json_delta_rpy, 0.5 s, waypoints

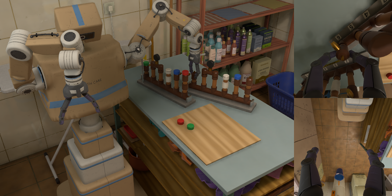R 383 -144 1116, 0 0 -100, 0 100 0, 126, tips 0 -74 146, 0 74 147. L 61 646 915, -1 3 -100, 99 -17 -2, 25, tips 0 21 144, 0 -21 145. Base. Camera 1409 -399 1826, -75 40 -53, 49 87 -4

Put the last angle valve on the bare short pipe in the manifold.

{"right": {"position": {"x": 0.2, "y": 1.4, "z": 0.2}, "rotation": {"roll": 0.0, "pitch": 0.1, "yaw": 0.0}}, "left": {"position": {"x": -0.3, "y": 0.3, "z": 1.9}, "rotation": {"roll": 0.0, "pitch": 0.1, "yaw": 0.0}, "grip": 0.09, "thumb": {"thumb_x": 0.0, "thumb_y": -40.2, "thumb_z": -24.4}, "index": {"index_x": 0.0, "index_y": 56.8, "index_z": -44.7}}, "base": {"forward": -0.1, "left": 0.0, "turn_left": 0.0}}
